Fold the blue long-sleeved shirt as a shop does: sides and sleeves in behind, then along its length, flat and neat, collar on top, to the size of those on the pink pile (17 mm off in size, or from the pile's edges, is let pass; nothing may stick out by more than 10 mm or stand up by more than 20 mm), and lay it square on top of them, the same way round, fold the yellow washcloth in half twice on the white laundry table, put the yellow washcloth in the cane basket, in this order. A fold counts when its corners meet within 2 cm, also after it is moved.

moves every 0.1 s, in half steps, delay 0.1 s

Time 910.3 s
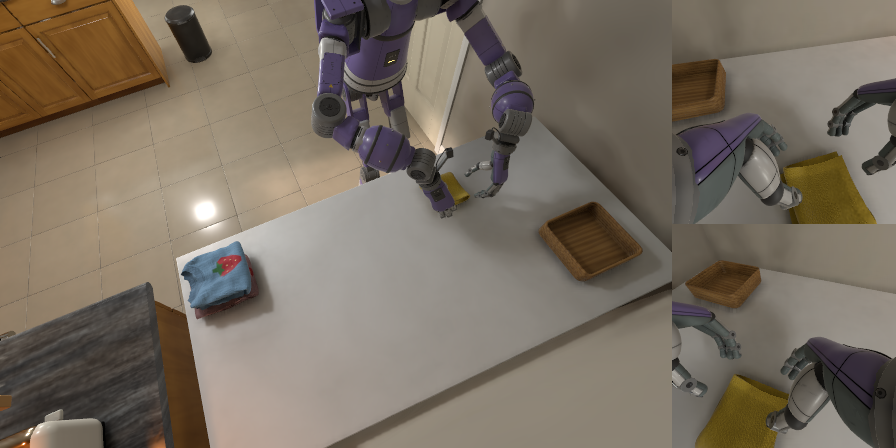C562 R564734397525583549540538416060t515509624i521584625m504584625r487584622e476665425 L590734409446583512460462584060t515491624i521416625m504416625r487416622e620697498

L500500500
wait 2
Lt516491501i500490499m500495501r500499500
Lt542471494i502472494m500484501r500489500
Lt554447478i504457485m500459496r498468496
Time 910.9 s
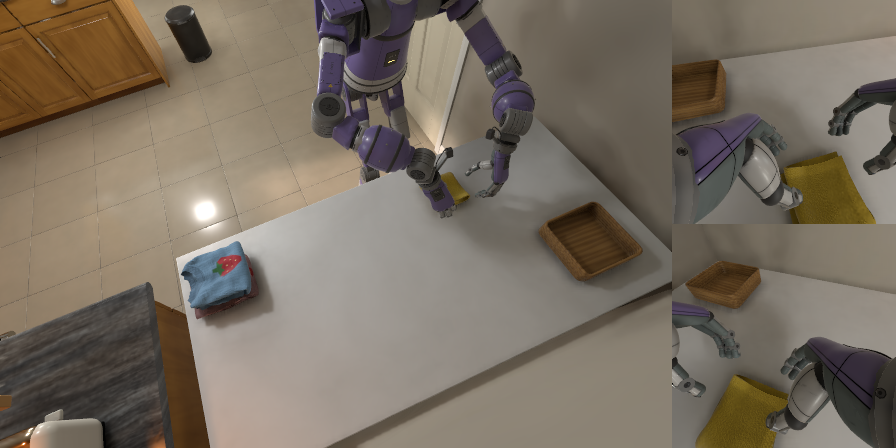C562 R564734397525583550540538416060t515509624i521584625m504584625r487584622e476665425 L590734409446583512460462584061t524487625i521410625m504413626r487415622e620697498

Lt538431461i505457477m500446484r496450484
Lt498429454i503473482m501455480r496458481
Lt484453468i502486488r498477486
Lt489480484i501492492m500489491r499490491
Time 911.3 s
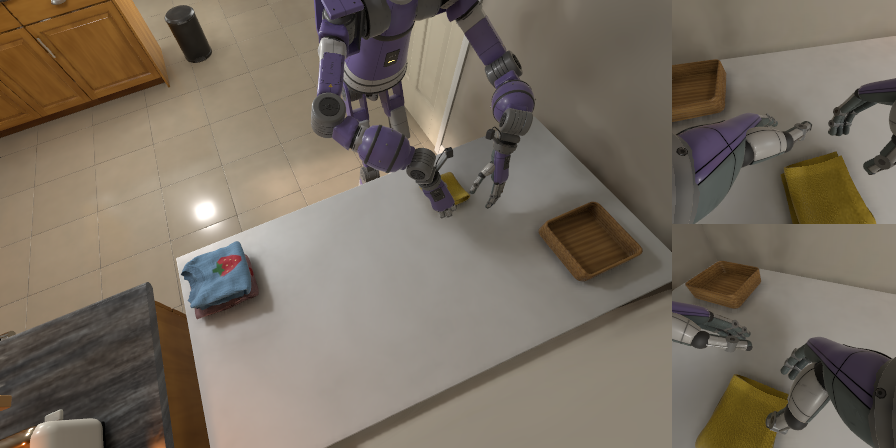C562 R564734397525583550540538416060t515509624i521584625m504584625r487584622e476665425 L590734409446583512460462584034t568409583i526363603m504356611r483364607e620697498

Lt494494496m500494495r499493492
R497500502 Lt497498499m500495496r499495494
R484498509492496499500 L498500501498500497500t496499501m500497497
R471494517483490498500i500501500m500501500r500501500 L497500502494502492500t498499500
